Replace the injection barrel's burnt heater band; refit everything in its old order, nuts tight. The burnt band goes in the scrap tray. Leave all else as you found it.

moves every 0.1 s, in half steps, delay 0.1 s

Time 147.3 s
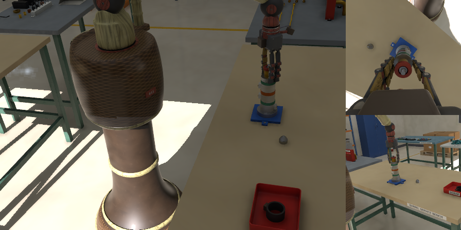C533 R579697612499600500467500594057e507552629

hold
hold
hold
hold
hold
hold
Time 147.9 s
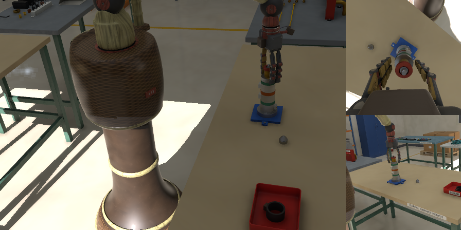C533 R579697611500600500468500595078e507552629

hold
hold
R496470499500482500500
R496442499500462500500
R498416496501444498500
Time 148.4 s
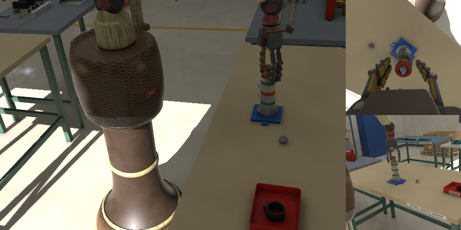C533 R579695611500600500461500592078e506551629

R496416489500434500474
R504436460500428500500
R507470429499426502500
R510512409500422503500
R513538403500418500500
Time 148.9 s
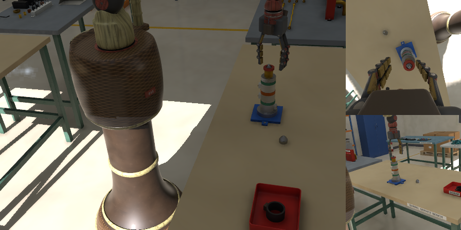C533 R580681602500600500416500554077e500544627

R507562414500416500500
R504574427498418499500
R504582437498420499500
R504586440497420498500
R504588437497422498500
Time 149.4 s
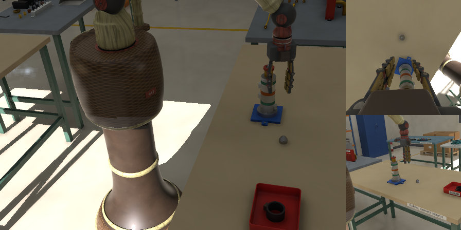C533 R583698582499600501401499485052e508558614

R504588437498422499500
R504588437498422499500
R506586441498422499500
R503578457498432499500
R501566473500444497500
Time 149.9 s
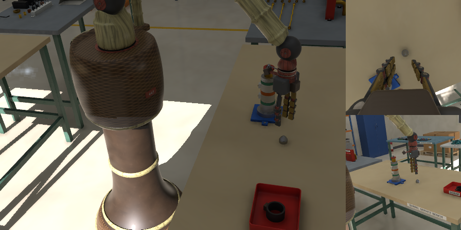C533 R585722566499600501432500426052e515578603

R499546489500462497500
R498526496497476498500
R497508500498488499500
hold
hold
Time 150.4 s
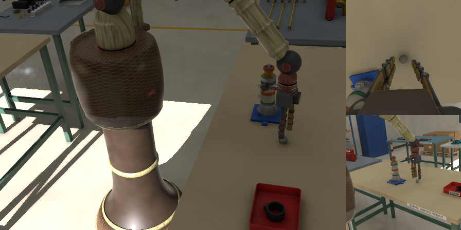C533 R585731564499600500453500411052e517588600

hold
hold
hold
R499496502
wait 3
R497512500
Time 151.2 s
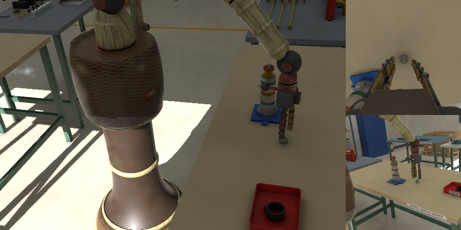C533 R585731564500600500453500412052e517588600

R496526502
R496536502
R497530500
R497522500
R494514501498500499468
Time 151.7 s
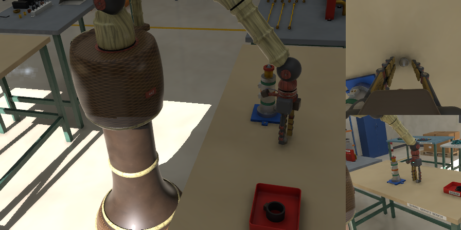C533 R585738564499600500453500412052e519593599

hold
hold
hold
hold
hold
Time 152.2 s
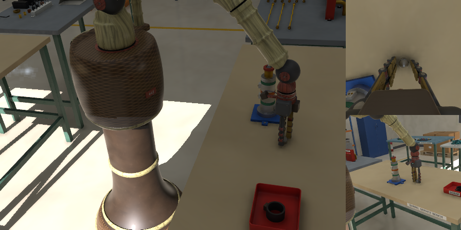C533 R585740564500600500453500412040e519595599

hold
hold
hold
hold
R497492500
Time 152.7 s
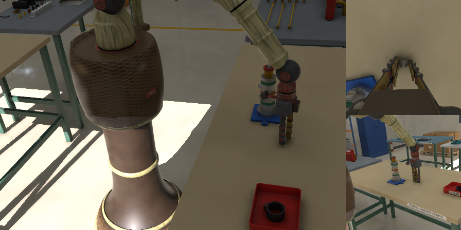C533 R585740564500600500453500412030e519595599

R498470503500492500500
R497442508500480500500
R497412520500454500500
R491398534500426500500
R491396544500404500500
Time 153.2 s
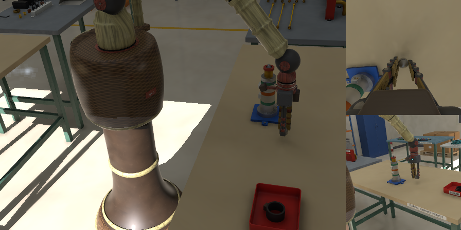C533 R585728567500600500474500404030e517586601

R489404550500392503500
R489412550500388503500
R492414549500386503500
R492414549502386501500
R489414550500386503500
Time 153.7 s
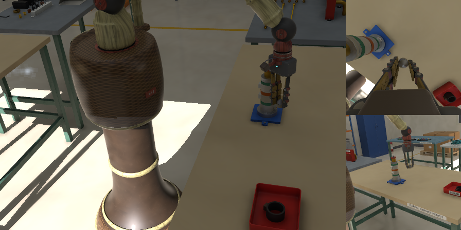C533 R583705579500600499563499422030e511566610

R489414550502386501500
R489418553502386501500
R490426555502386501500
R489434563499386502500
R488446567500388500500
